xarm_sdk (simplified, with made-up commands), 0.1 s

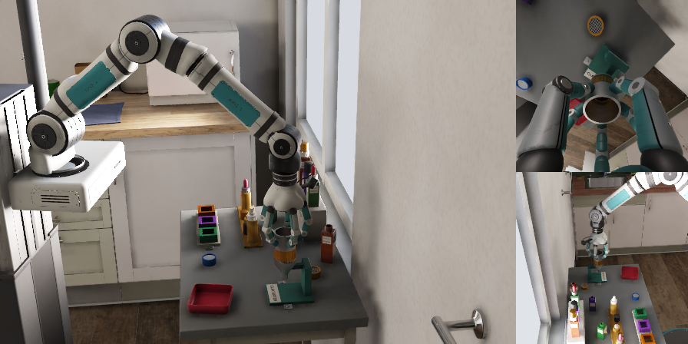R 654 -68 171, -1 0 -100, -10 -100 0, 47, tips 0 -32 146, 30 -10 146, 19 25 146, -19 25 146, -30 -10 146. Camera 789 -1593 968, -12 92 -38, 99 12 -2
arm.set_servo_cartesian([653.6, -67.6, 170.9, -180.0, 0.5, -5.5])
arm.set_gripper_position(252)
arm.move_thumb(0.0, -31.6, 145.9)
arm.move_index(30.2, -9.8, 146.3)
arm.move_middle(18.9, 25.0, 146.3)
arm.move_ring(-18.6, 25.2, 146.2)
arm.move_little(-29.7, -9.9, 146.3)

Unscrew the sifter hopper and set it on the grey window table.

arm.set_servo_cartesian([653.4, -67.6, 172.0, -179.5, 0.4, 21.5])
arm.set_gripper_position(173)
arm.move_thumb(0.0, -10.6, 135.5)
arm.move_index(0.0, -0.3, 129.0)
arm.move_middle(0.6, 0.4, 129.9)
arm.move_ring(-1.5, 1.7, 130.6)
arm.move_little(-1.3, 0.0, 129.9)
